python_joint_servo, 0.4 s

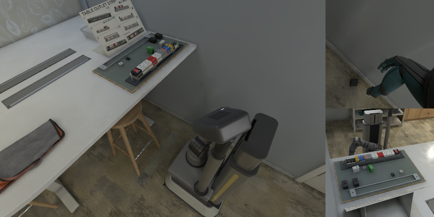R joints 104 60 -1 110 -21 -27 8, -13 -426 315, 0 1 -100, 0 -100 -1, 56, tips 13 5 105, 18 74 105, 3 74 105. Torso joints 178. Base. Camera -72 451 1607, 42 -48 -77, -80 -60 -6
arm.servo_j([1.817, 1.041, -0.015, 1.919, -0.368, -0.471, 0.132])
arm.gripper.move(0.056)
arm.move_thumb(0.013, 0.005, 0.105)
arm.move_index(0.018, 0.074, 0.105)
arm.move_middle(0.003, 0.074, 0.105)
torso.move(0.178)
base.move(0.000, 0.000, 0.000)

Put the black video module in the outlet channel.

arm.servo_j([1.817, 1.066, -0.016, 1.903, -0.362, -0.481, 0.125])
arm.move_thumb(0.013, 0.006, 0.104)
arm.move_index(0.018, 0.073, 0.105)
arm.move_middle(0.003, 0.073, 0.105)
torso.move(0.136)
